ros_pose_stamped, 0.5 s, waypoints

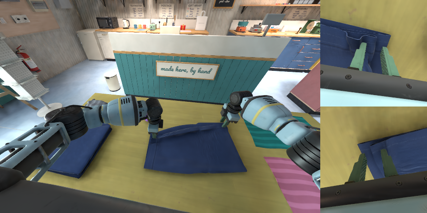R 648 -320 833, 3 0 -100, -100 -4 -3, 30. L 510 93 831, 0 0 -100, 100 4 0, 30. Base. Head 9 43. Camera 170 12 1370, 72 11 -68, 15 -99 0
right_pose: {position: {x: 0.6479, y: -0.3202, z: 0.8326}, orientation: {x: -0.722, y: 0.692, z: -0.010, w: 0.013}}
right_gripper: {position: 0.0304}
left_pose: {position: {x: 0.5102, y: 0.0929, z: 0.8310}, orientation: {x: -0.692, y: -0.722, z: 0.002, w: 0.000}}
left_gripper: {position: 0.0303}
base: {forward: 0.0000, left: 0.0000, turn_left: 0.000}
head: {pan: 0.149, tilt: 0.749}

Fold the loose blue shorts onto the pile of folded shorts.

right_pose: {position: {x: 0.6539, y: -0.3209, z: 0.8324}, orientation: {x: -0.722, y: 0.691, z: -0.025, w: 0.025}}
left_pose: {position: {x: 0.5158, y: 0.0935, z: 0.8318}, orientation: {x: -0.691, y: -0.723, z: 0.001, w: 0.000}}
base: {forward: -0.0001, left: 0.0000, turn_left: 0.000}
